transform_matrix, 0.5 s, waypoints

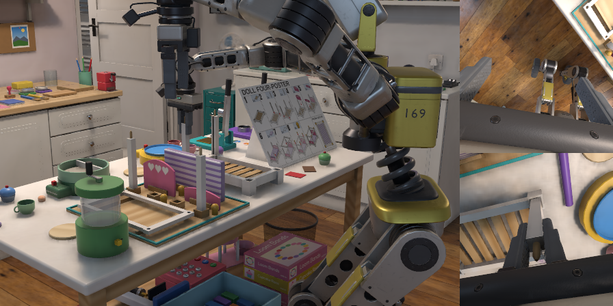R 540 -372 155, 0 -1 -100, 83 -56 1, 17. L 427 283 400, 0 0 -100, 0 -100 0, 110. Base. Camera 199 1369 580, 11 -96 -27, -99 -11 0
right matrix: 0.562 0.827 0.004 0.540 0.827 -0.562 -0.009 -0.372 -0.005 0.008 -1.000 0.155; gripper: 0.017
left matrix: 1.000 0.000 0.000 0.427 0.000 -1.000 -0.001 0.283 0.000 0.001 -1.000 0.400; gripper: 0.110
base: 0.000 0.000 0.000

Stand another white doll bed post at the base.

right matrix: 0.562 0.827 0.004 0.540 0.827 -0.562 -0.009 -0.372 -0.005 0.008 -1.000 0.157; gripper: 0.045
